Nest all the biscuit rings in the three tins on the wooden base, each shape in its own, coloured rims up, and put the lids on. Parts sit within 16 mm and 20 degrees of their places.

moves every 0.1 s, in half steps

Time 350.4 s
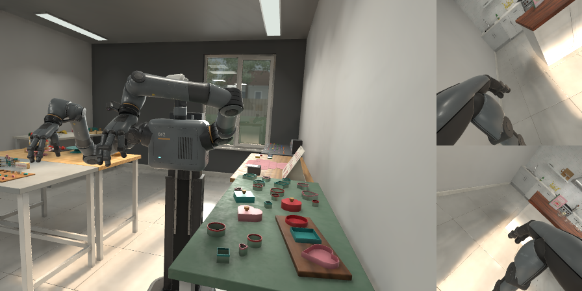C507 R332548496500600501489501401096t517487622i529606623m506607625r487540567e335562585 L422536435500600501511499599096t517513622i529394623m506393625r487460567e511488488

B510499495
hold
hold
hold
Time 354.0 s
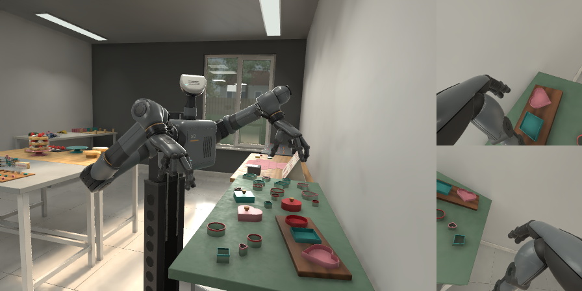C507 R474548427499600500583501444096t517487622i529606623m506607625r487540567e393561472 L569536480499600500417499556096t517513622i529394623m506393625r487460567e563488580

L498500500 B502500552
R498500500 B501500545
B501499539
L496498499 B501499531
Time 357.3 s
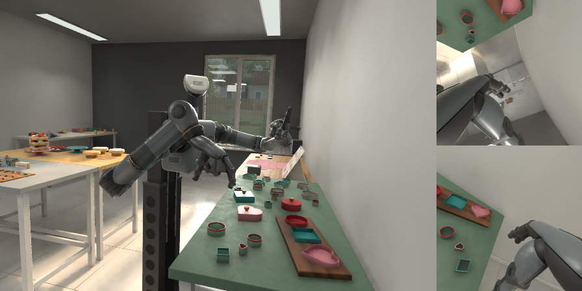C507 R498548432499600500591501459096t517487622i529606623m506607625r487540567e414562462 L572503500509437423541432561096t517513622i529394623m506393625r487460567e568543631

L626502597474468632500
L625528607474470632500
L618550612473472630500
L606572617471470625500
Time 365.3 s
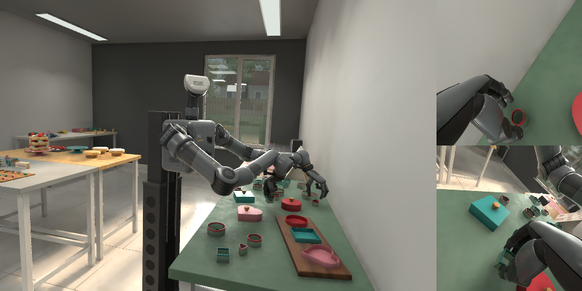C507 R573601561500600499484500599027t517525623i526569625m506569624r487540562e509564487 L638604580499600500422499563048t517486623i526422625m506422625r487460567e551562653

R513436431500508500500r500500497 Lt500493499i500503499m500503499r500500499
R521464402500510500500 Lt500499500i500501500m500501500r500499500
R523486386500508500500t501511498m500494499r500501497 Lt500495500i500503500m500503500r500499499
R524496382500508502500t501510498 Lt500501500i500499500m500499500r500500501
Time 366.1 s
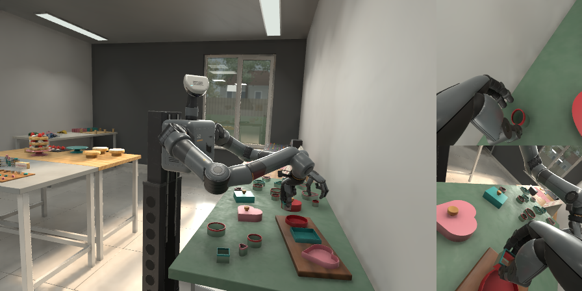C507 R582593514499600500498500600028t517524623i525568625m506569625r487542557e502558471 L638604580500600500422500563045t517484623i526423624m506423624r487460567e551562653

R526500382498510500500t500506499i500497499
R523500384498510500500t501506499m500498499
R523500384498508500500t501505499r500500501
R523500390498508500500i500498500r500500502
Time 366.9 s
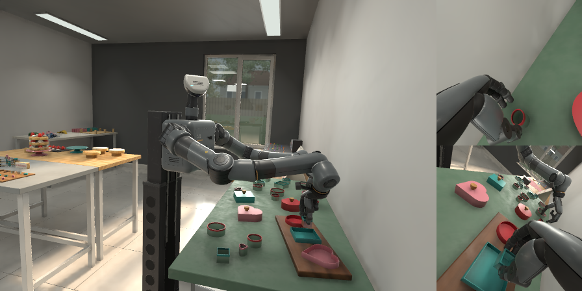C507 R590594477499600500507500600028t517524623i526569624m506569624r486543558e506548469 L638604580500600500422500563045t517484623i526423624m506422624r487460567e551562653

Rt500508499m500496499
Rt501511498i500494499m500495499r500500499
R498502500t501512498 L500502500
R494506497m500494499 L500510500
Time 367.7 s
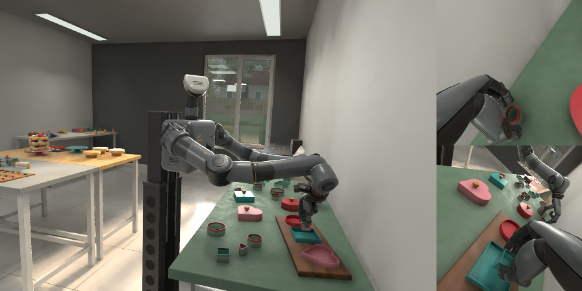C507 R588597477500600499507501600028t517524623i525568625m506568624r486543557e505549469 L638610580500600500422500563045t517484623i526423624m506422624r487460567e550564652

R500530502m500498499 L500520500
R500532500t501510498i500496499m500496499 L500510500
R498530498t501512498i500495499m500495498
R498524500r500500499
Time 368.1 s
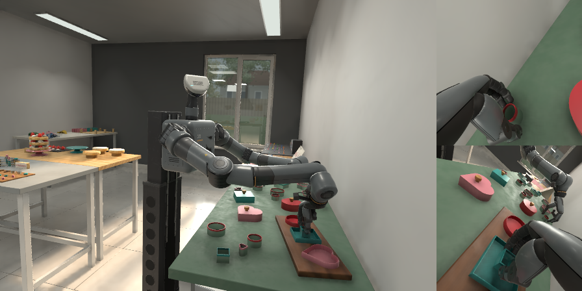C507 R588604476499600499507501600028t517524623i525568624m506568624r486543557e505551470 L638612580500600500422500563045t517484623i526423624m506422624r487460567e549565651

R500514500
R500506500
Rt501510498
Rt501509498m500496499
R500500500i500496499
Rt501506499i500497500m500497500 Lt500497500i500502500m500502500
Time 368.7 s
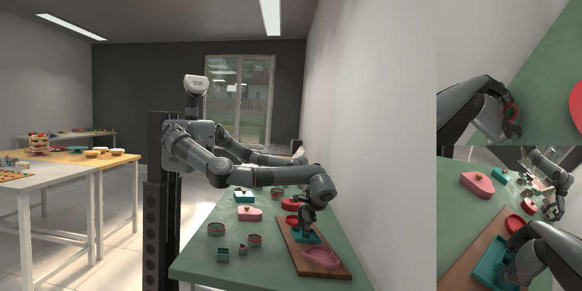C507 R588606476500600499507501600028t517524623i525568624m506568624r486542557e505552471 L638612580500600500422500563045t517484623i526423624m506423624r487460567e549565651

R500500500500498500500t500502500i500499500m500499500 L500500500500502500500t500495500i500504500m500505500
Rt500499500i500501500m500500499 Li500504500
Rt500499500m500501500 Lt500496500i500504500m500505500
R500498500t500498500i500502500m500502500 Lt500497500i500504500m500505500
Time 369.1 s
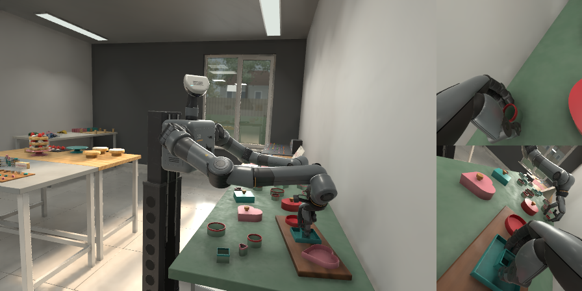C507 R588606476500600499506501600031t517522624i526570625m506570624r486542557e506552471 L638612580500600500423500563034t517479623i526428624m506428624r487460567e550565651

R500482500t500498500i500503500m500503500 Li500504500
R494464497t500495500i501506500m500506500r500499502 Lt500497500i500504500
R460460483t500490500i501510500m500510500r500499505e455502456
R422468467502500500500m500509500r500499505e418512433 L500496500i500501500m500502500r500500499
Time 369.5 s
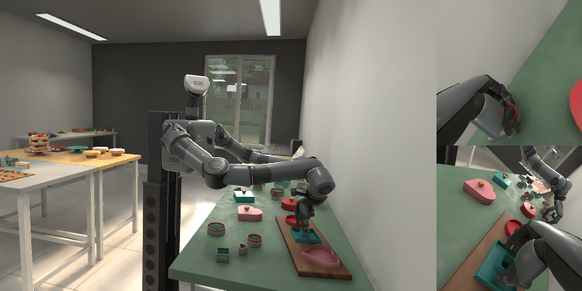C507 R583599474500600499506501600046t517515624i526578625m506578625r487541560e501551466 L638612580500600500423500563030t517477623i526431625m506431624r487460567e549565651

R393482454r500499506 L498478498t500493499i500503499m500504499r500500497
R382494448502498500500i500502500r500499505 L495456495t501488498i500505499m500506498
R378500449r500499504 L488430484500506500500r500500497
R380500450502498502500 L474414466500512500500t501488497i500506499m500507498r500500497
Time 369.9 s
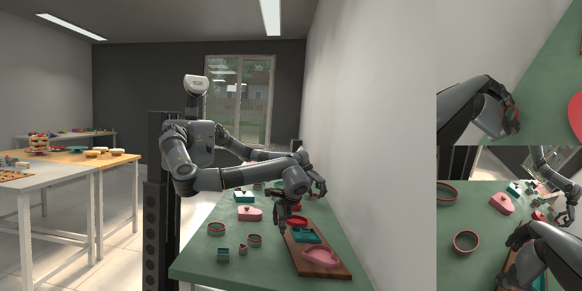C507 R558597463500600499505501600053t516512624i527581625m506582624r487540566e477555453 L636601577500600500425500566027t517476623i525431624m506432624r487460563e551562652

R380500450502498502500r500500501 L454432435500518500500r500500497
R378500448502498502500 L434466406500522500500t501489498r500500497
R378500446502496502500 L425488393500522500500t501490498r500500497
R380502446e395458488 L426496391500522500500m500506498
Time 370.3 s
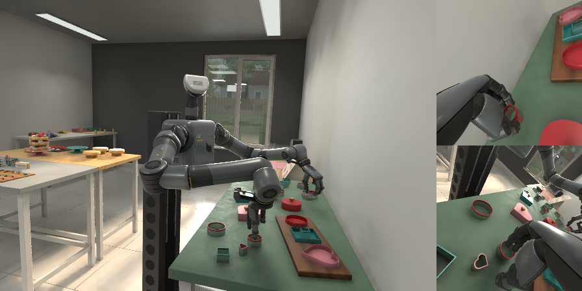C507 R532597452500600500503500600053t516511624i527581625m506582624r487540566e453552447 L622594557500600500436500577027t517476623i525432624m506433624r487460559e554562648

R380504448 L423500393500524500500t501490498i500504499r500499498
R387508453 L423500393500524500500t500491498m500505498r500499498
R414522464500498500500 L423500393500522502500t500492499m500504499
R449534477 L425500393500522502500r500499499
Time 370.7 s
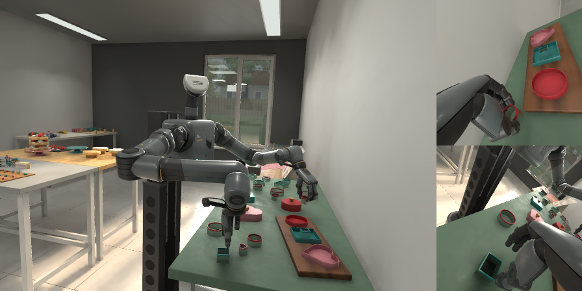C507 R511600443500600499502501600053t516511624i527581625m506582624r487540566e433542447 L606594534500600501450499587028t517476623i525432624m506432624r487459557e557565636

R477526489 L427502394498524500500t501495499i500502499m500503499r500498499
L429504398498522500500i500502500r500499501
R500500500500500502500 L442506420500516500500t501495499
L457508444500510500500r500501502
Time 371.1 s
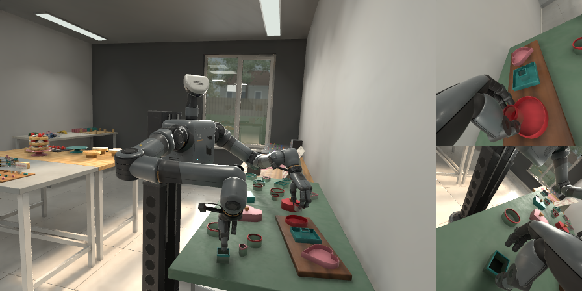C507 R509602442499600500502500600053t516511624i527581625m506582624r487540566e432542447 L592595514500600501463499593028t517477623i525432625m506432624r487458558e559567621

L478506471t500494499
L495502491
hold
Lt500495499
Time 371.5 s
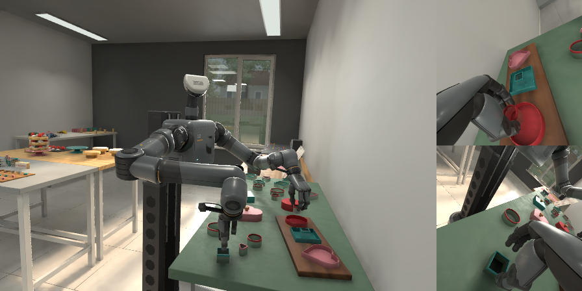C507 R509602442499600499502501600053t516511624i527581625m506582624r487540566e432542447 L590595511500600500464500593028t517476623i525432625m506432624r487458559e559567618

hold
hold
R496508497 L502506500498500502500
R495518493 L504510501497500504500r500500501
R497528496 L502514500
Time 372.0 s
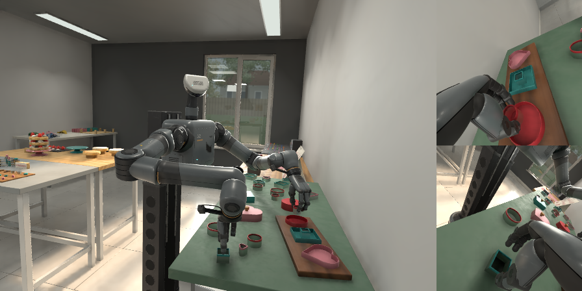C507 R509604442499600500502500600053t516511624i527581625m506582624r487540566e432543447 L591597511499600499464500593028t517477623i525432625m506432624r487458559e558568618

R498532498 L500516500
R500526500 L500522500
R500518500 L500528500
R500508500 L500532500
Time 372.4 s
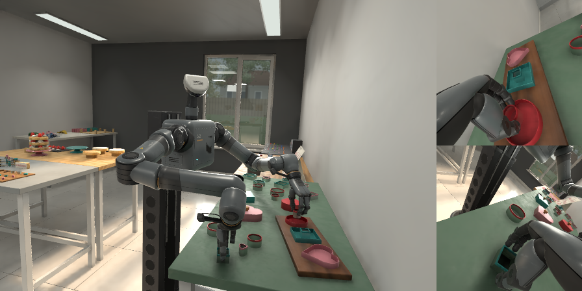C507 R509610441499600500502500600053t516511624i527581625m506582624r487540566e433546448 L591601511498600499464500593028t517477623i525432625m506432624r487458560e557569619

L500532500
L500524500
L500514500
L500506500
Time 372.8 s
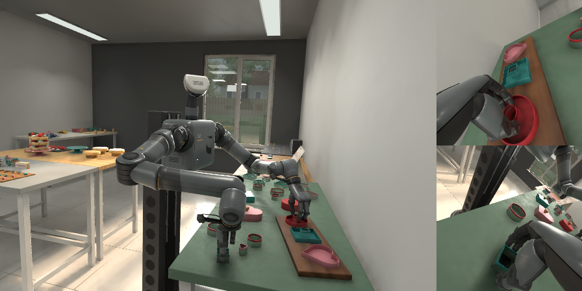C507 R509610441499600500502500600053t516511624i527581625m506582624r487540566e433546448 L591607511498600499464500593028t517477623i525432625m506432624r487458560e556571619

hold
hold
Rt500503500i500497500m500497500 Lt500496500i500502500m500502500
Rt500505500i500495500m500495500 Lt500499500i500501500m500501500
Rt500505500m500495500 Lt500501500i500499500m500499500
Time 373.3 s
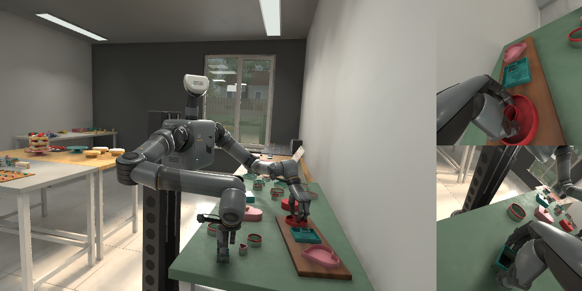C507 R509610441499600500502500600047t517515624i526578625m506578624r487540566e433546448 L591607511498600499464500593029t517477624i525432625m506432625r487458560e556571619

Rt500505500i500495500m500495500 L500496500t500501500i500498500
Rt500504500i500496500m500496500 L500482502t500502500i500498500m500498500
Rt501500500i500499500m500500501 L501466508500498500500t500502500i500497500m500497500e513484508
Rt501504500i500498500m500499500 L509458541500494500500t500505500i501494500m500493500r500500501
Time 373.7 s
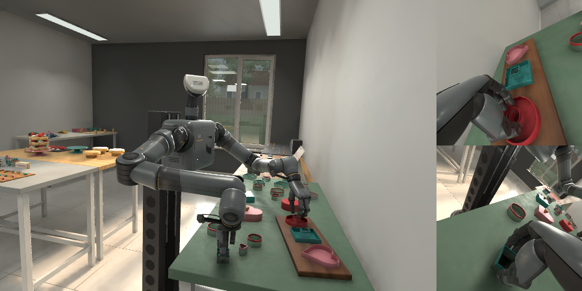C507 R509610441499600500502500600041t517517624i526575625m506575625r487540566e433546448 L591602513499600499463500593034t517480624i526428625m506429625r487458560e557570619

R500496500t501509499i500496500m500496499r500500497 L518460581500488500500t500510500i501489500m500488500r500501504
R500480502t501513498i500494499m500494498 L524476610502484500500t500514500i501486500m500486500r500501505
R503458504t500511498r500500497 L526490622502480498500t500510500r500501505
R515436508t500511498i499493499m500493499r500500497 L527498629502478498500
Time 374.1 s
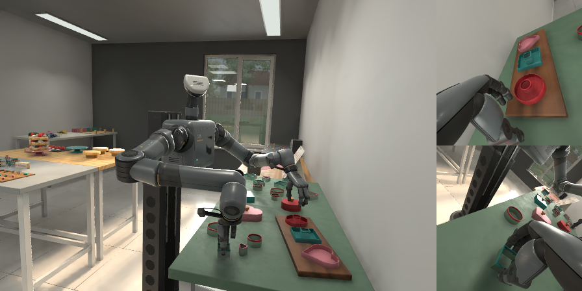C507 R509604442499600499502501600038t517520624i526574625m506574624r487540563e432544448 L596597537500600499451500587061t517492624i527414625m506415625r487460565e554568638

R534424515t500509498m500494499r500500497 L527502629500478500500m500498500
R567440527t501508499i500494499m500495499r500500497 L529502629500478500500r500500501
R593468541t501508499i500496499m500496499r500500497 L530502627502478500500
R607488546500502500500t501507499m500497499 L530502627502476500500
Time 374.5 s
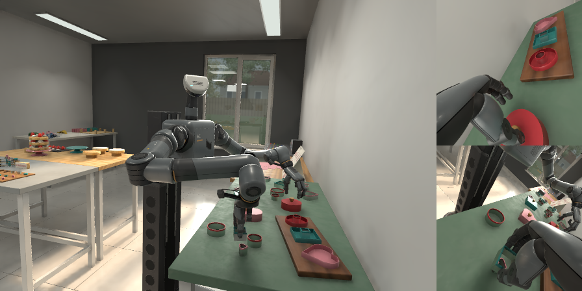C507 R525593449499600500502500600038t517519624i526573625m506573625r487540559e442546446 L602597565500600499437501578063t517493624i527414625m506414625r487460566e544564659

R609496547t501506499r500501499 L530502627502476500500
R609500549500502500500i500497500r500502500 L528500627502478500500
R609500549e597518515 L528500627500478500500
R609500549500502498500t501508499 L530500627500478500500
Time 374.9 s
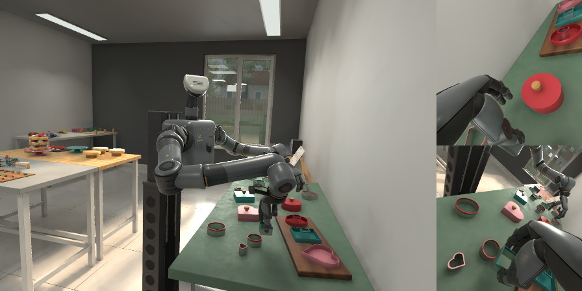C507 R549593459498600500503500600038t517518623i526573625m506573625r487542559e464552448 L608598593500600499424501565063t517493624i527414625m506414625r487460567e531556675

R609502547i500496499 L529500629502478500500
R609502547498502498500t500507499r500500499 L528500627502478502500
R609502547 L528500627500478502500
R607502546498502498500 L530500627500478500500
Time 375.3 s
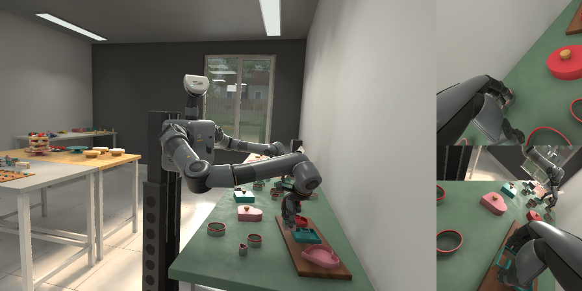C507 R572593469498600500505500600038t517519623i526573624m506573625r487542558e487553456 L614597621500600499415500552063t517493624i527414625m506414625r487460567e520550683

R601504544 L530502627502476500500
R580506535498502498500t501508499 L528502627502476500500
R555508523 L528500627502478500500
R527508510500502498500 L526498626502478500500
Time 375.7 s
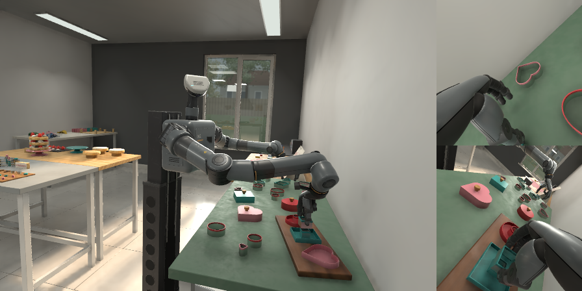C507 R588594477499600500506500600038t517519623i526573624m506573625r487542558e504548468 L620598649500600500407500536063t517493624i527414625m506414625r487460567e513549686

R508502501r500501499 L526498624502478500500
L528500627500476500500
L528500627500476498500
R500502500 L528504627502478498500
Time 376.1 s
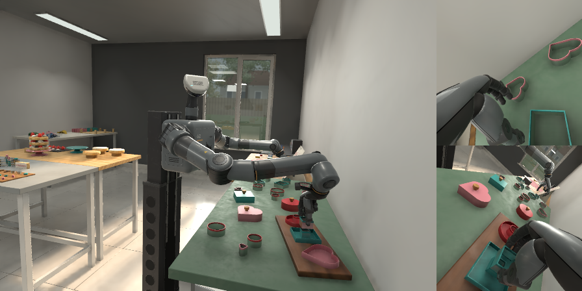C507 R588595476499600500506500600038t517519623i526573624m506573625r486543557e505548468 L626598677500600499402500520063t517493624i527414625m506414625r487460567e513549686

L527512619502480500500
L521526587502484500500
L511538552502490500500
L505526523
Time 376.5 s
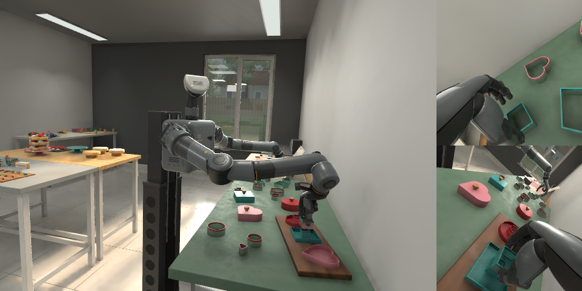C507 R589595476499600500506500600038t517519623i526573624m506573625r486543557e505548468 L629604694499600500400500510063t517493624i527414625m506414625r487460567e517550684

hold
hold
L498500498500498500500
L500502500
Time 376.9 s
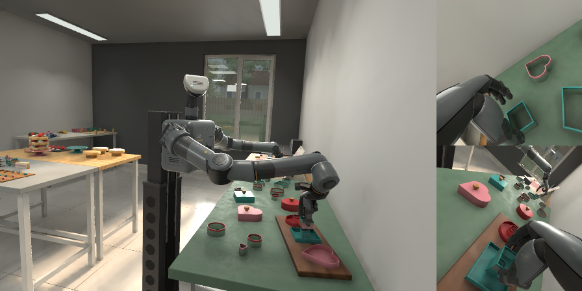C507 R588595476499600500506500600038t517519623i526573624m506573625r486543557e505548468 L629604694500600500400500509063t517493624i527414625m506414625r487460567e518550684

hold
hold
R498508502 L499506496
R498516502500502500500 L499516496
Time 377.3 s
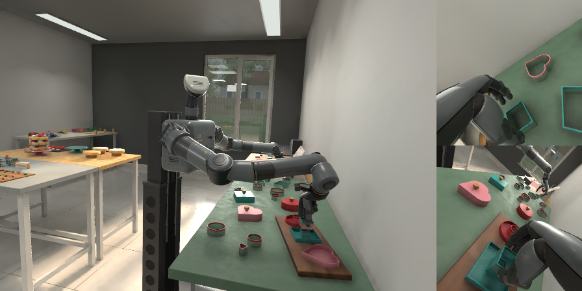C507 R588596477499600500506500600038t517519623i526573624m506573625r486543557e505548468 L629605694500600500400500509063t517493624i527414625m506414625r487460567e518551684

R498522502 L498526498e498506498
R500524502 L500532498e500504498
R500530500 L500528500e501508496
R500534500 L500518500
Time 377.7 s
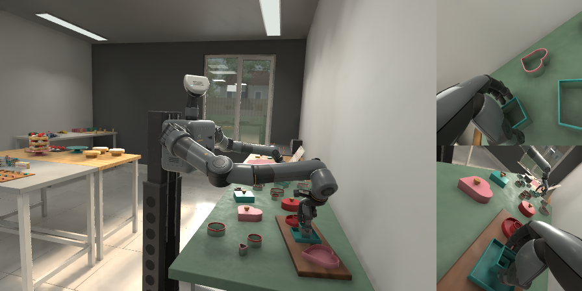C507 R588602477499600500507500600038t517519623i526573624m506573625r486543557e505550469 L629611694500600500400500509063t517493624i527414625m506414625r487460567e518552683

R500530500
R500520500
R500508500
hold
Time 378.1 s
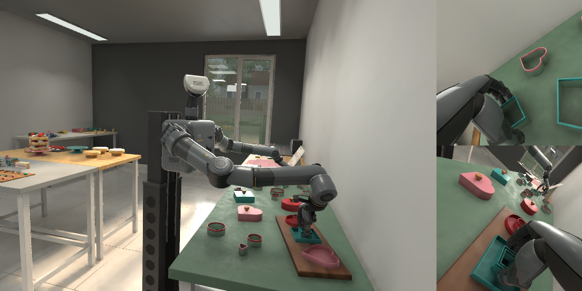C507 R588606477499600500507500600038t517519623i526573624m506573625r486543557e506552471 L629612693500600500400500509063t517493624i527414625m506414625r487460567e518553683

L500500500
hold
Rt501506500i500497500 Lt500498500i500502500m500503500
Rt500502500i500499500m500499500 Lt500496500i500504500m500505500
Rt500499500i500501500m500501500 Lt500496500m500505500
Rt500499500i500501500m500502500 Lt500496500i500504500m500505500
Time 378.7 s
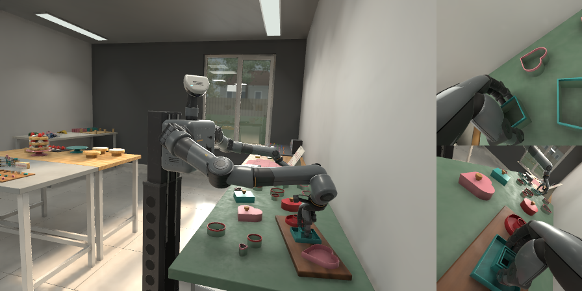C507 R588606477499600500507500600040t517517624i526574625m506574625r486543557e505552471 L629612693500600500400500509057t517490624i527417625m506418625r487460567e518553683

R500496500t500498500i500502500m500502500 Lt500496500i500504500m500504500
R500482500t500498500i500503500m500503500 Lt500496500i500504500
R492466497500498500500t500495500i501505500m500505500r500499501 Lt500496500
R462462485t500497500m500505500r500499505 Lm500503500
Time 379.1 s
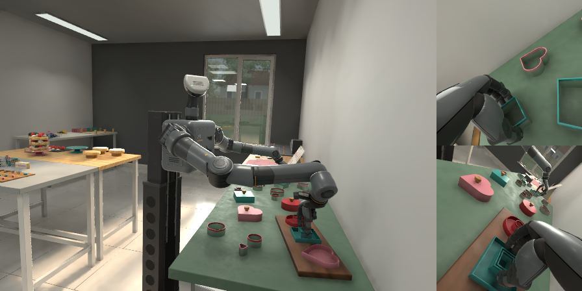C507 R588602476499600500507500600046t517515624i526577625m506578625r486543557e505551469 L629612693500600500400500509050t517487624i527421625m506421625r487460567e518553683

R425468470500498500500i500503500r500497507e422510435 L498496500t500492499i500504499m500505499r500500497
R399482458502496500500r500498507 L498478500t501488498i500506499m500507498
R385494455502494500500 L499456496i500505499r500500497
R383500454502494502500r500500503 L496432481500506500500t501488499i500506500m500507499r500500497
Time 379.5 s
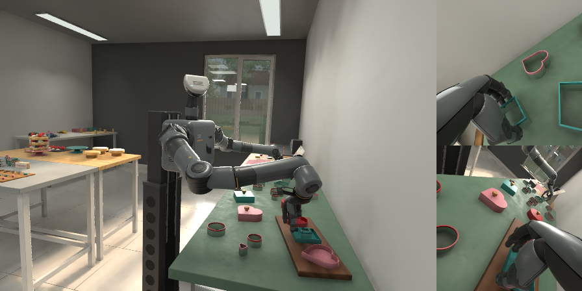C507 R568597468500600499504501600051t517513624i527580625m506581625r487540565e485554456 L629607693500600500400500509048t517486623i526422624m506422624r487460564e518551683

R383500454502494502500 L491418460500514500500t500490499i500505500m500506499r500500497
R383500452502494502500 L484434425500520500500t500492500i500504500r500500497
R383500452502494500500 L478464394500524500500t500493499i500503499m500504499r500500497
R385506453502494500500 L476486380500524500500t501495500i500502500r500499498e485496506
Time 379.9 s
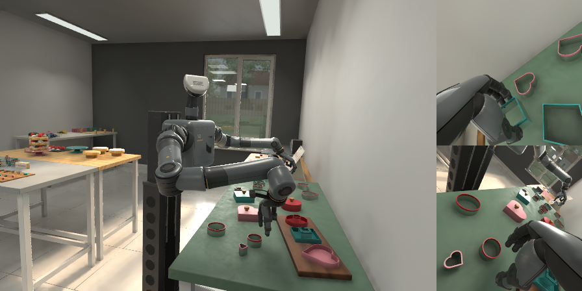C507 R543597458500600499499501600051t517513624i527580625m506581625r487540567e461553448 L626594678500600500403500522048t516487624i526422625m506422625r487460560e514547686

R393512456502494502500 L476496376500526500500t501495500i500501500m500503500e492498503
R421526469 L476502376500526500500r500499501
R456536484500496502500 L476502376498526500500i500502500
R481526493 L476502376498526502500
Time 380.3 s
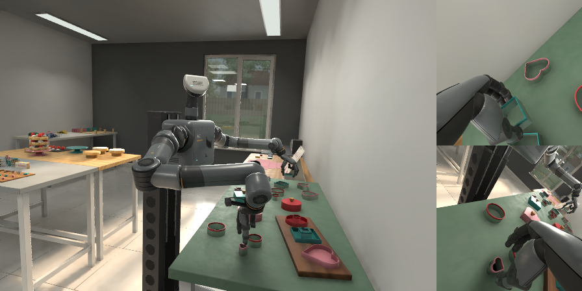C507 R526602452500600499496501600051t517513624i527580625m506581625r487540567e446550447 L621594650500600500409500541049t517487624i526421625m506422625r487458560e514547686

R496510497 L478500376500526502500
L476500376500526500500e534492490
R500500500 L474500376498526500500
L474498378498524500500
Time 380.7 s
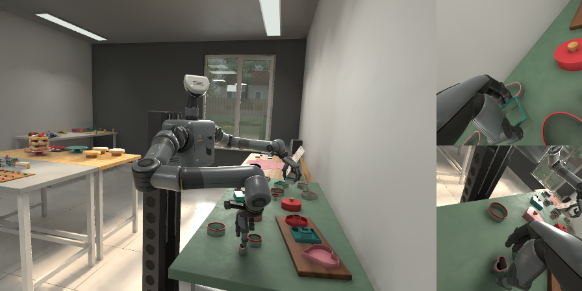C507 R526603451499600499495501600051t517513624i527580625m506581625r487540567e446551447 L616594623500600501418499558049t517487624i526421625m506422625r487458560e520546684

L476498376498524500500t500495500m500503499
L476500376498526500500r500500501
L476500376498526500500
L476498378500526500500
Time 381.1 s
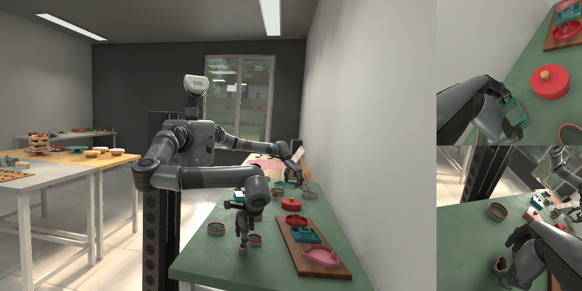C507 R526603451499600499495501600051t517513624i527580625m506581625r487540567e446551447 L611594596500600500431500572049t517487624i526422625m506422625r487458561e532550677

L476498378500526500500t500493499m500504499
L476500376498524500500r500500499
L476500376498524500500
L474498376498526500500
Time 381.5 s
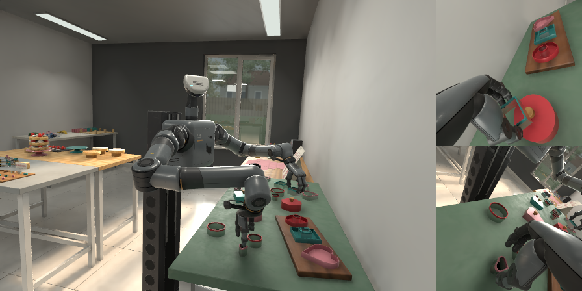C507 R525603451499600499495501600051t517513624i527580625m506581625r487540567e446551447 L606594569500600501446499584048t517487624i526421625m506422625r487458560e545557664

L474498376498526500500
L474500376498526500500t500495500
L476500378500526500500
L476498378500524500500m500503500
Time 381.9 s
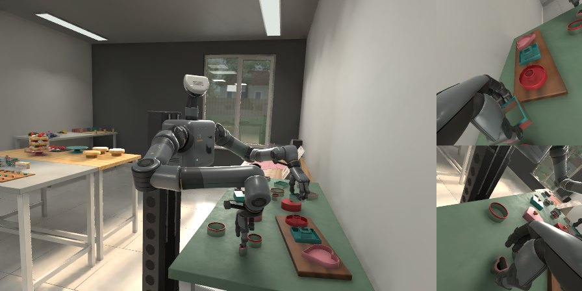C507 R525603451499600499495501600051t517513624i527580625m506581625r487540567e446551447 L601594541499600501464499593049t517487624i526422625m506423625r487458560e556562644

L474498378498524500500r500500501
L474498378498524498500m500503499
L474500376498526498500
L476500376498526500500
